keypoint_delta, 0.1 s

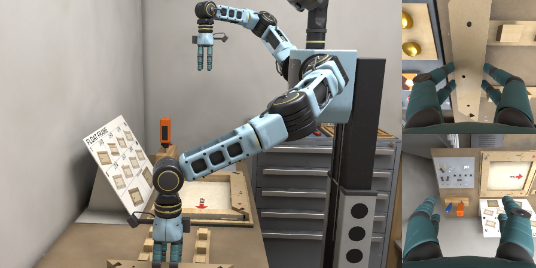R 17 70 1543, 0 100 0, -6 0 -100, 112, tips 19 -66 131, 19 66 131, -19 66 131, -19 -66 131. L -69 486 760, 0 100 0, 5 0 100, 43, tips 18 29 130, 19 -30 131, -19 -30 131, -19 29 131. Base. Camera 503, 0 22 98, 100 -1 0

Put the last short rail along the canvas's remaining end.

R500500500500500500500500500 L500483500499500486500500515t500467487i500549472m500548474r500454475 B500500500
